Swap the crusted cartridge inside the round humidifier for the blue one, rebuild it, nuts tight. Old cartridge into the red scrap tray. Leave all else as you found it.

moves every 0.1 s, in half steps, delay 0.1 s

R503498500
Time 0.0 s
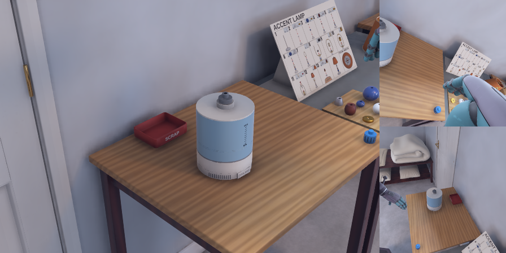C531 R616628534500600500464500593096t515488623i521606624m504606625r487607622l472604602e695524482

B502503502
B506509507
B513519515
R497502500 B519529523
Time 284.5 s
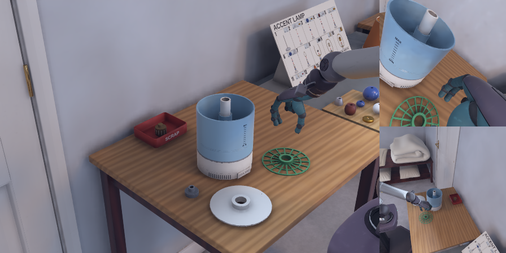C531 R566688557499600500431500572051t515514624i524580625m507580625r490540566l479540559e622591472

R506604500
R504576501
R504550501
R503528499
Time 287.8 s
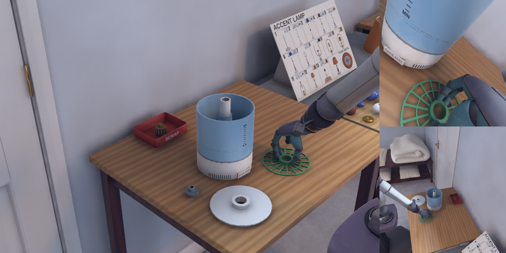C531 R566709557500600500431500572034t515522624i524572625m507571625r490541557l478542551e614591488

R499436502
R500400500
R502370501
R504354500
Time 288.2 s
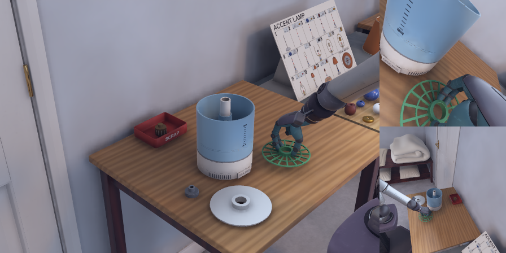C531 R566699557499600500431500572034t515522624i524572625m507571625r490542556l478542551e616591481

R503348499
R498346499502502501500
R485346499
R471348498503500503500e506510451
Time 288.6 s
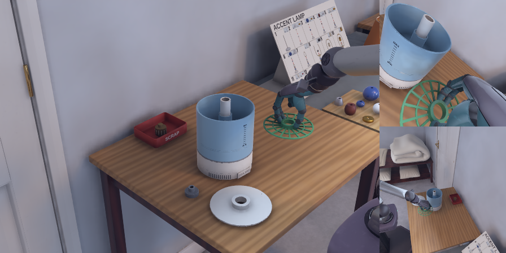C531 R566676557499600501431499573034t515522624i524572625m507571625r490542556l478542551e621592466

R446358496505500504500e500504477
R422374496504500506500e496500499
R394402496504500506500
R374430495504500506500
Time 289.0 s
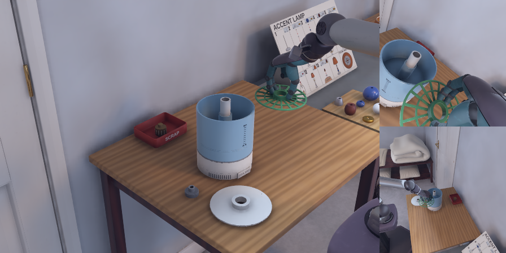C531 R555652557497600503431495573034t515522624i524572625m507571625r490542556l478542551e621592461

R361464494
R359492494505500504500
R372514494505500504500
R391524495504500506500
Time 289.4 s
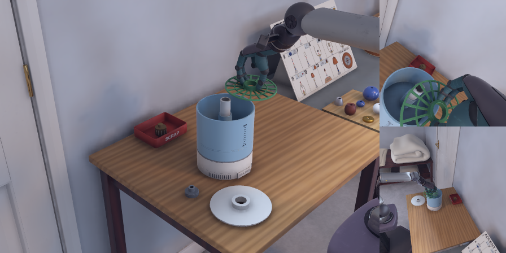C531 R533648556496600505432493573034t515522624i524572625m507571625r490542556l478542551e618591473

R420526495
R448524497
R473516498
hold
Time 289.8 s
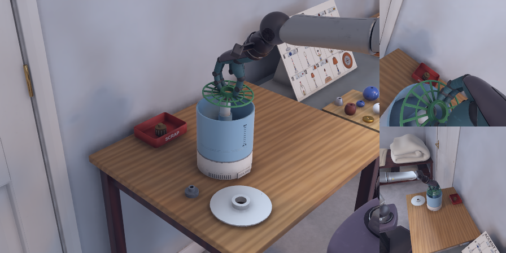C531 R522652556494600506432491573034t515522624i524572625m507571625r490542556l478542551e616591481

hold
R503500499502498501500
hold
hold
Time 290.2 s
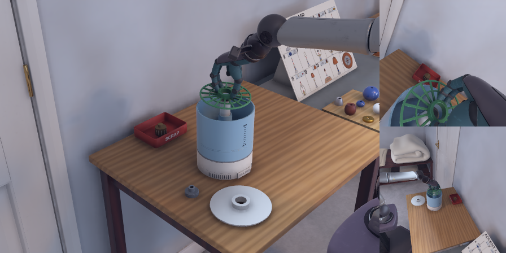C531 R521653556493600507431490572034t515522624i524572625m507571625r490542556l478542551e616591481

R502498501
hold
R504500501
R504502500
R504506500
R504508500
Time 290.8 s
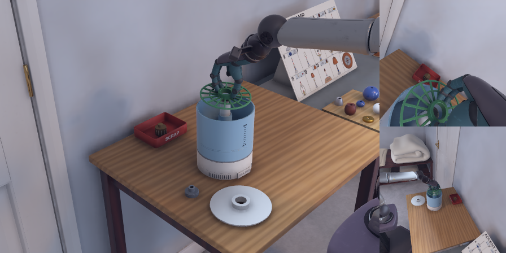C531 R522653556493600507431490572034t515522624i524572625m507571625r490542556l478542551e616591481

R503510499
R503510499
R502508501
R502506501
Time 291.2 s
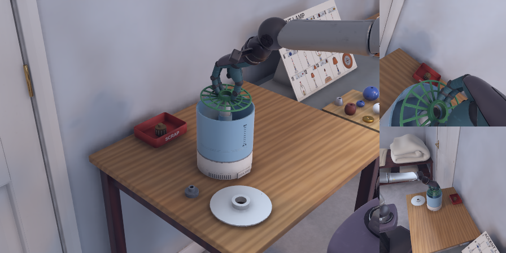C531 R522655556493600507431490572034t515522624i524572625m507571625r490542556l478542551e616591481

R502504501
hold
R502502501
R500500500
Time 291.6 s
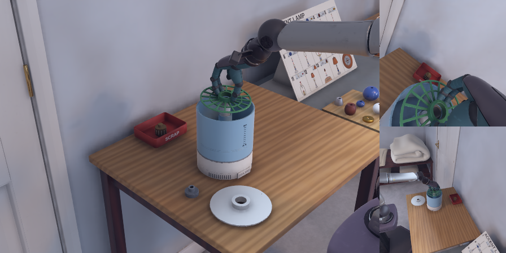C531 R522656556493600507431490572034t515522624i524572625m507571625r490542556l478542551e615591481

R499500502
R499500502
hold
R502502501498502499500
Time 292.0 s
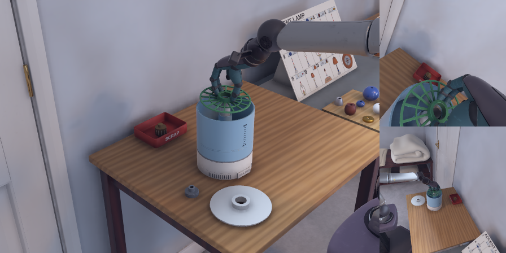C531 R521656556493600507431490572034t515522624i524572625m507571625r490542556l478542551e615591482

R502506501495502496500
R500508500493500491500
R499510502490500488500
R499512502490500488500
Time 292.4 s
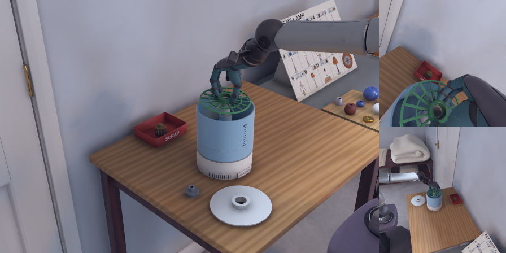C531 R521657556497600504431495572034t515522624i524572625m507571625r490542556l478542551e614591484

R501512503
R502514501
R503514499
R503516499
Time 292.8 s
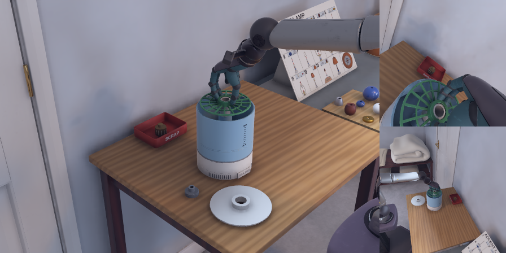C531 R521659556501600501431500573034t515522624i524572625m507571625r490542556l478542551e613591487

R503516499
R503514499
R503514499
R503514499
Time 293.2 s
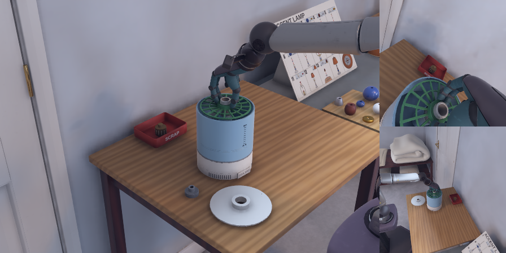C531 R521662556501600501431500573034t515522624i524572625m507571625r490542556l478542551e613591487

R502514501
R502514501
R503514499
R503514499
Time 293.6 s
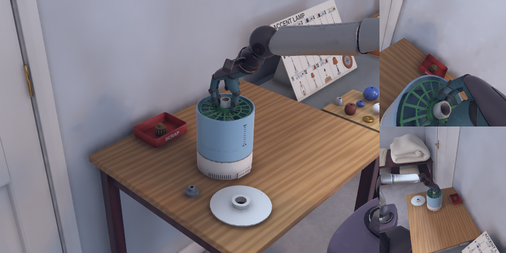C531 R521664556501600501431500573034t515522624i524572625m507571625r490542556l478542551e612591488

R503514499
R503512499
R503508499
hold
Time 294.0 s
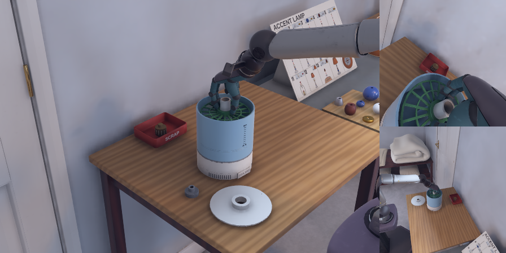C531 R521667556501600501431500573034t515522624i524572625m507571625r490542556l478542551e612591489

hold
R502500501
hold
Rt502515497i499493499m499493498r500501500
Rt501506499i500497500m500497499
Rt500499500i500501500m500501500r500499500
Rt500497500i500503500m501503500r500499500
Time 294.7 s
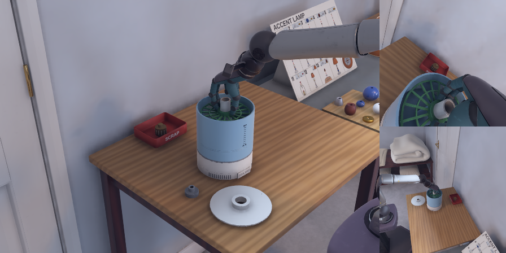C531 R521667556501600501431500573035t515521624i524572625m506572625r490543556l478542551e612591489

Rt500496500i500505500m500505500
hold
Rt500497500
hold
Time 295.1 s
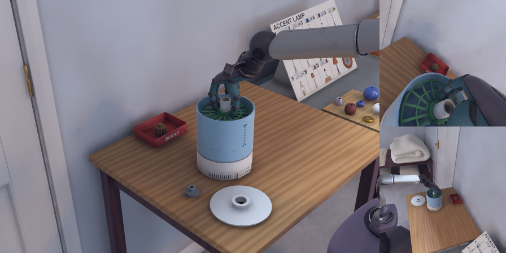C531 R521667556501600501431500573044t515517624i524577625m507577625r490541556l478542551e612591489

Rt500495500i500504500m500503500r500500501l500500501
R503488499t500495500i500505500r500499502l501498503
R503472499t500495500i500505500m500503500r500499506l501498505
R503448499499500502500t500498500i500502500l500499503
R503432499t500501500i500499500l500499505
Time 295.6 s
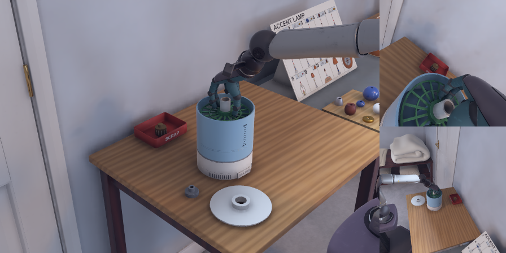C531 R521666556501600501431500573052t515513624i524581625m507579625r490540559l478540553e612591488

R501436496r500500502
R501452496r500500502l501500504
R501472498i500499500r500500502l501500502
R503486499r500500502
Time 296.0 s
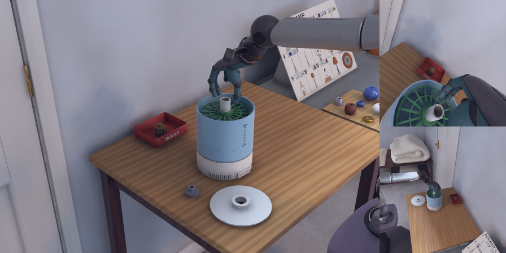C531 R521656556500600500431500573052t515514624i524580625m507580625r490540563l479539559e613591486

Rr500500502
hold
hold
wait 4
Re494500493
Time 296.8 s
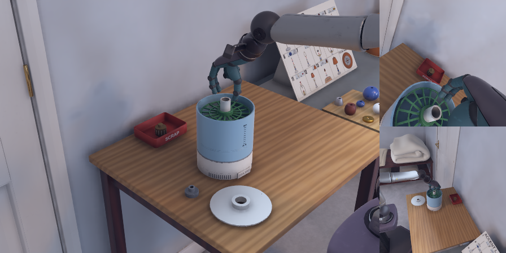C531 R521655556500600500431500573051t515514624i524580625m507580625r490540566l479539560e613591486

hold
R503496493t500498500i500502500m500502500
R505490481
R511488455
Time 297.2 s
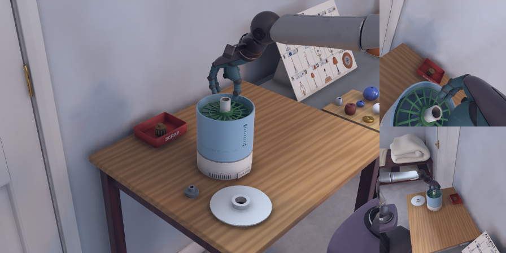C531 R521655555500600500431500573053t515513624i524581625m507581625r490540566l479539560e613591485

R513488420
R519496387
R523510367
R525528362498500499500e558506432
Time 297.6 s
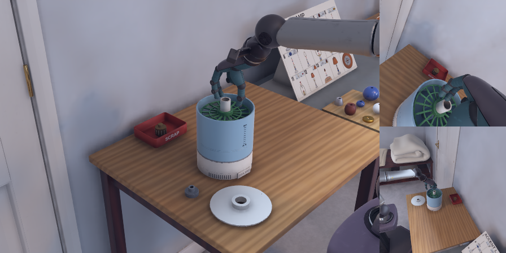C531 R523654540500600501431499573055t515512624i524582625m507582625r490540566l479539560e619591475

R522548363
R520570373
R520590386
R518608402e524502494
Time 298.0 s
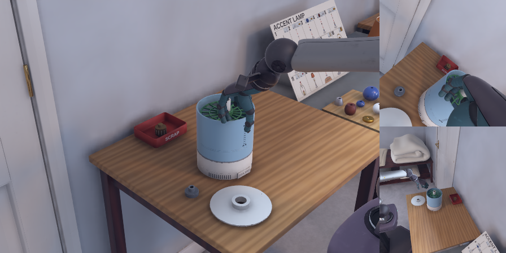C531 R526663520500600500431500573055t515512624i524582625m507582625r490540566l479539560e627592467

R515624420e504498512
R511632442
R509636460
R505628476
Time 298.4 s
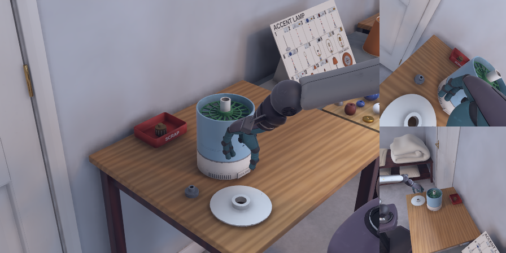C531 R528680509500600500431500573055t515512624i524582625m507582625r490540566l479539560e627592468

R503614486
R503590493
R501564496
R503538499
